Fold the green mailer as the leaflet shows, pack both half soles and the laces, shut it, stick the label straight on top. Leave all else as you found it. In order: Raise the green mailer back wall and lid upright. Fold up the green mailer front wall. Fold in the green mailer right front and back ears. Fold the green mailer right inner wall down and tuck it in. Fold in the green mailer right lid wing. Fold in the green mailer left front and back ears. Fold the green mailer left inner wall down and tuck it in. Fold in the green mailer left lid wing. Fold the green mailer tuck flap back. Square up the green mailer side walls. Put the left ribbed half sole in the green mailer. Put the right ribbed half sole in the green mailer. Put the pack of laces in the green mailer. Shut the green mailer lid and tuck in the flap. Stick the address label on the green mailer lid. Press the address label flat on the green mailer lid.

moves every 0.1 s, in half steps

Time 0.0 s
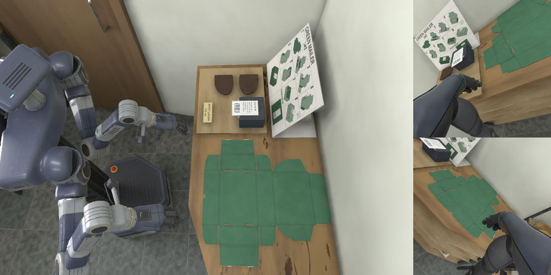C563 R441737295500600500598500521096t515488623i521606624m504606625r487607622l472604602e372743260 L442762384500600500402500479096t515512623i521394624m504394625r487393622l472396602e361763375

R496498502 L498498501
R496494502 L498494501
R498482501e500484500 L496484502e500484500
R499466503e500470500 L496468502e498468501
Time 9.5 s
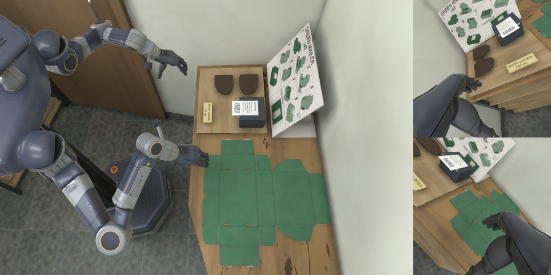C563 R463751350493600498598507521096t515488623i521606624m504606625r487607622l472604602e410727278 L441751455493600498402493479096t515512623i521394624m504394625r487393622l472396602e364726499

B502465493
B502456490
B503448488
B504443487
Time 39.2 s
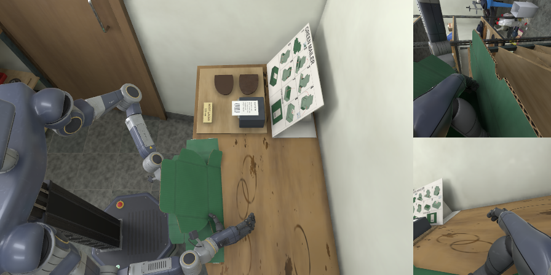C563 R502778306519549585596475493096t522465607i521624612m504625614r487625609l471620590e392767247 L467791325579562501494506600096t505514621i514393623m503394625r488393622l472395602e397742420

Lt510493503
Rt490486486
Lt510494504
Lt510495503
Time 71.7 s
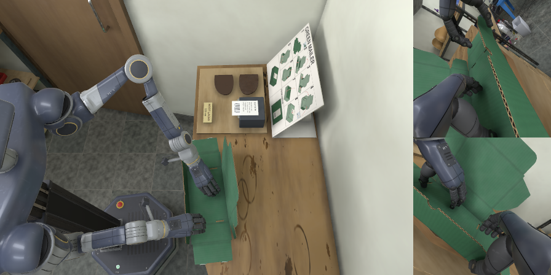C563 R464780296527596506593472524063t515508624i521586625m504586625r487586622l472588609e356768277 L478788340535594506473504596086t512506623i519405626m504404625r488403622l472403606e428685408

R507516453497510512500t500492500i500507500m500507500r500507500l500505499 L500532504
R508512461499512510500t500497500i500502500m500502500r500502500l500502499 L502534504
R509508469502512504500t500492500i500508500m500508500r500508500l500507497
R517504478504512500500t500498500i500503500m500503500r500503500l500504499
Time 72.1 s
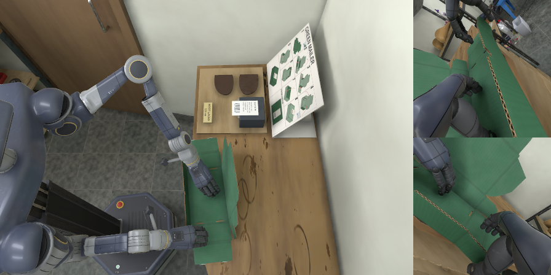C563 R464782287522598504596478517076t515501624i521592625m504592625r487592622l472593608e359769276 L478788340535593506473504596087t511506623i518406626m504404625r488403622l472403606e428686409

R534502486509514495500t500492500i500508500m500509500r501509500l500507497
R547500489513516489500t500497500i500503500m500503500r501503500l500502499
R549500493515518488500t500491499i500506500m500509500r500508499l500507497
R547500497515520490500t500497500i500503500m500503500r500503499l500503499
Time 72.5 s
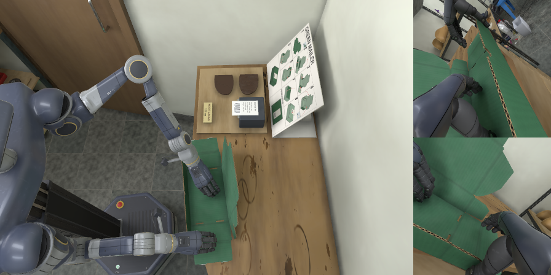C563 R473782285529595510596471502091t515494624i521599625m504600625r488600622l472600605e362770273 L478788340535593506473504596087t510507623i518406626m504404625r488403622l472403606e428686409

R540500498515520492500t501491498i500509498m500509499r500509499l500505497
R534500498517520496500t501497500i500503500m500502500r500503500l500502499
R530500499518522498500t501490496i500508496m500509497r500509497l500506496
R528500499516522500500t501494497i500504498m500505498r500505498l500505497
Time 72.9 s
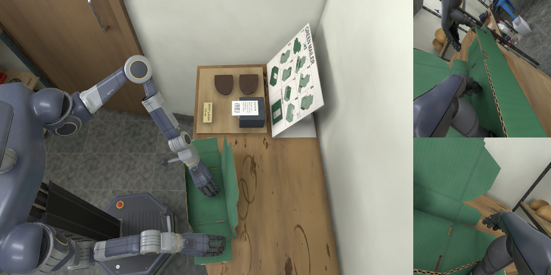C563 R480781285535592517593468483096t515484621i521606624m504607625r488608621l472605602e366771269 L478788340535593506473504596087t510507623i518406626m504404625r488403622l472403606e428686409

R528500501512516501500t500488493i500509495m500509495r500509495l500507495
R530502503508512505500t501496497i500502499m500502499r500502499l499504497 L503534506
R533506508499512512500t500490493i500508494m500508494r500507495l500505496e572498431
R536510516490512517500t501496496i500501500m500501500r500499500l499503498e602486417
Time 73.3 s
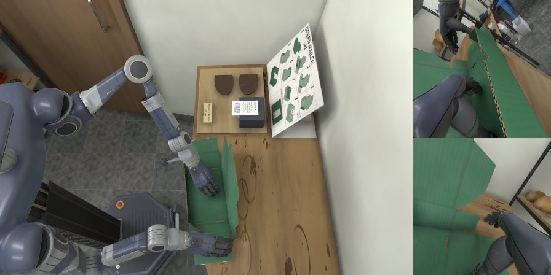C563 R486781286533593518592473472096t514472615i521613620m504615621r488615617l472608599e377771259 L478788340535593506473504596087t510507623i518406626m504404625r488403622l472403606e428686409

R536510518484510520500t502494493i500508494m500508494r500508495l499511491
R532508522483508522500t500494494i500507495m500507495r500507495
R522506521486504519500t502495495
R512502517488500515500t501497497l499503497
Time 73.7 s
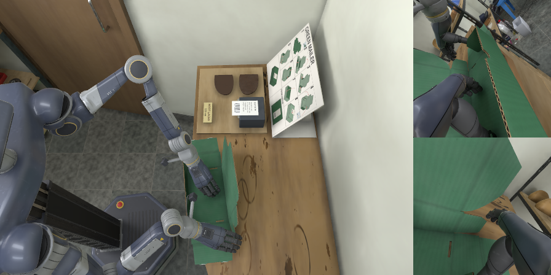C563 R491783289519598504593483469096t513464607i521622614m504623614r487623611l472618591e399765248 L478788340535593505473504596087t510507623i518406626m504404625r488403622l472403606e428686409

R505500511493498509500t500498498r500501499
Rt501499498
Rt499499499l500501499
Rt500499498
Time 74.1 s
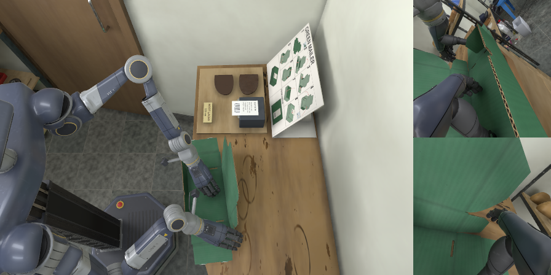C563 R491783291516599501594486470096t512463606i521623613m504624614r487624610l471619590e403764248 L478788340535593506473504596087t510507623i518406626m504404625r488403622l472403606e428686409

Rt501499498
Rt500499498
R504504502
Rt501500499
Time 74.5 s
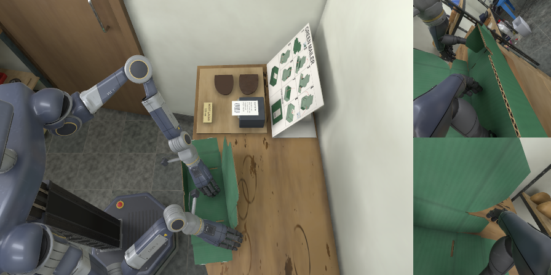C563 R491783291516599501594486470096t511463605i521623613m504624614r487624610l471620590e403764248 L478788340535593506473504596087t510507623i518406626m504404625r488403622l472403606e428686409

R502504502t502499499
Rt503499499
R504504500t503499499
Rt503499499
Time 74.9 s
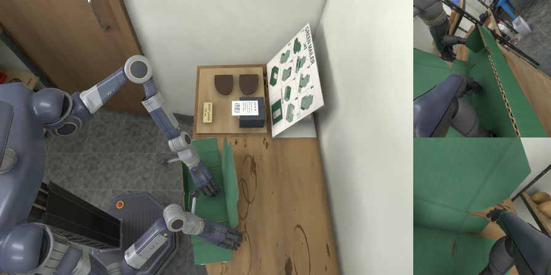C563 R491783291516599502594486470096t512463605i521623613m504624614r487624610l471620590e403764249 L478788340535593506473504596087t510507623i518406626m504404625r488403622l472403606e428686409

Rt503499499
hold
hold
R501502506496496504500t502505506i500495503m500495504r500496503l501496504
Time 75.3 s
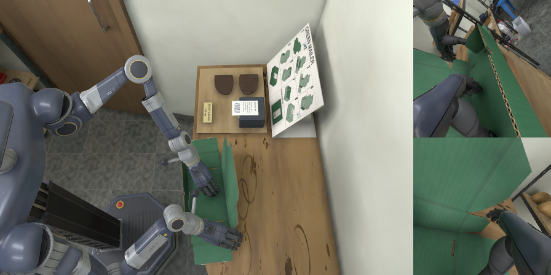C563 R491783291515599502594486470096t513463605i521623613m504624614r487624610l471620590e403764249 L478788340535593506473504596087t510507623i518406626m504404625r488403622l472403606e428686409

R499500512491492505500t502512510i500494504r500495504l501495505
R497500510491492505500t501511510m500495504l501495505
R496502504496494504500t501510507i500496503m500494503r500495503l500495504
R494500501500496500500t501508505i500496503m500494504r500495503l500495504
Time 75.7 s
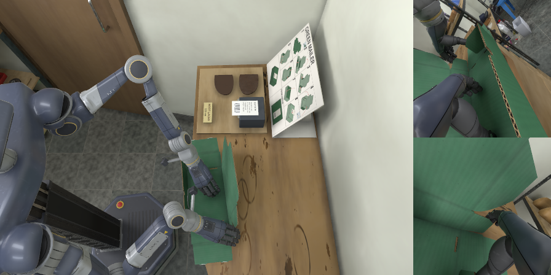C563 R489782293512599497596487477096t514475616i521617617m504618619r487618614l472613596e405763248 L478788340535593505473504596087t510507623i518406626m504404625r488403622l472403606e428686409

R492500499500496500500t501507504i500492505m500494503r500491506l500495504
R490500499t501507504i500500499m500495503r500496503l500495504
R490502499500498502500t501507504i500501499m500495503r500493504
R488502499500498502500t501507504m500496503r500495503l500494504
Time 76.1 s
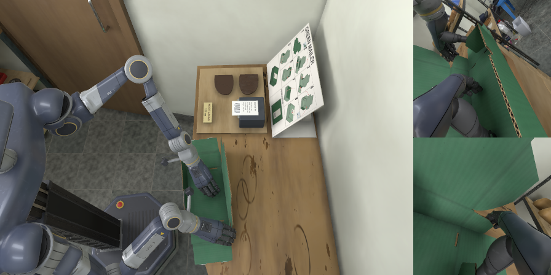C563 R486782292513599498597487479096t514484621i521615618m504611623r488611619l472607600e402764248 L478788340535593506473504596087t510507623i518406626m504404625r488403622l472403606e428686409

R488500497500498502500t501509503m501500500r500491502l500494504
R490500497500498502500t501503500i500498501m500498500r500499500l500500499
R490502499500496502500t501512501i500492503m500495500r500502499l500503498
R490502499502496502500t501522502i499487505m500491501
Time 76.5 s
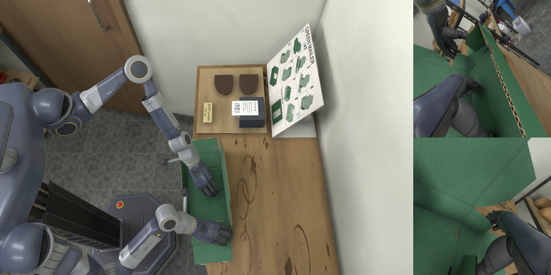C563 R483781292512599498597488481096t515493624i521614619m504609623r488606621l472605602e399765249 L478788340535593505473504596087t510507623i518406626m504404625r488403622l472403606e428686409

R490502501502494502500t501523502i499487504m500492501e489502495
R491506507499486506500t501520502i500486505m500486502r500498501l500498502
R492512515499476510500t501519500i500481507m500485502r500490501l500491505
R488520533501472512500m500486501r500489501
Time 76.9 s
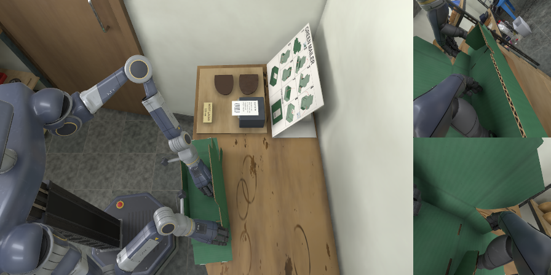C563 R481781292509600499599491490067t516520626i519605624m503601625r488604622l472603603e398765247 L478788340535593505474505596087t511507623i518406626m504404625r488403622l472403606e427686409

R486530551501472512500t500509498i502482505m501487500r500491500l500493503
R487536563501482510500t500498499i503487503m501492500
R484540573501494510500t499488501i505491503m502494501
R484536577501504510500t499482501i506493502m503495500r500498500
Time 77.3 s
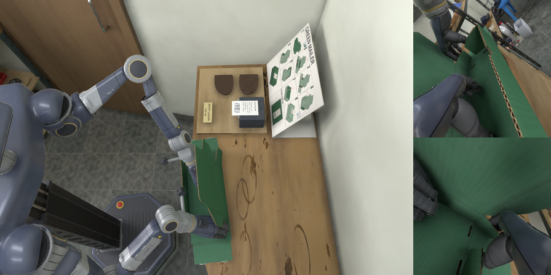C563 R482783297507600500600493495063t516524625i514605624m501600625r487597621l473592608e401765248 L478788340536593503474507596087t511508623i517407625m504404625r488403622l473403606e427687410

R481532578499508510500t500484501i505493503m502494501r501498500
R480530576499504510500t500487500m502494501r501498501l501502499
R478530570499498512500t500484499i505495502m502498501r501501501l502502499
R479530560t501482498i506497502m502502501r501504501l501506497
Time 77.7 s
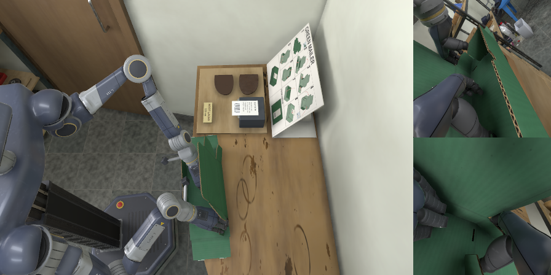C563 R482784304507600501598493482085t514505626i512607623m501603625r486601621l470597606e407763252 L478788340536593503474507596083t511508623i516416626m504404625r488403622l472403606e427687411

R480530552497488512500t501484497i507496502r501504500l502505497
R481528546t501488497i509493504m503499501l503504498
Rt501491497i511489505r501501500l504504498
Rt501493498i512487506l505503498
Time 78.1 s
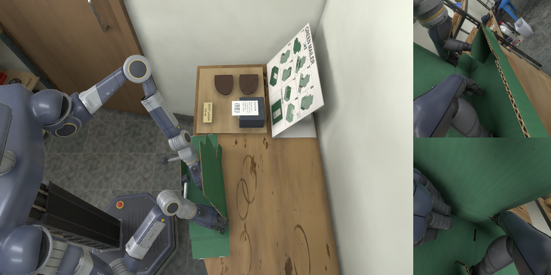C563 R481784306506600502598494479096t515489623i511613620m501608625r487606621l471603603e408763253 L478788340536593503474507596082t511507623i516417626m504404625r488403622l472403606e427687411

R483528542495484510500i512484507r501499501
R483526542t501497499i513483507r501498501
Rt501506502i510489506m503497501l499500500
Rt501507502i508491504
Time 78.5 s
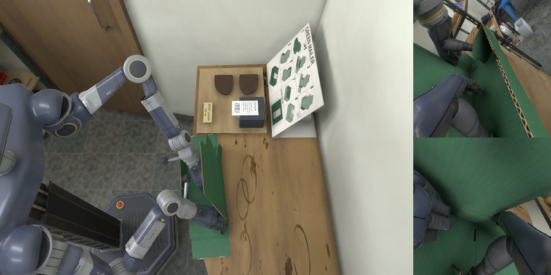C563 R481784306506600502597494478096t515488623i513613620m502608625r488606621l473605602e408763253 L478788340536593503474507596082t511507623i516417626m504404625r488403622l472403606e427687411

Rt500507502r500499500
Rl499499501
Rr500499500
Rr501500500l500499501
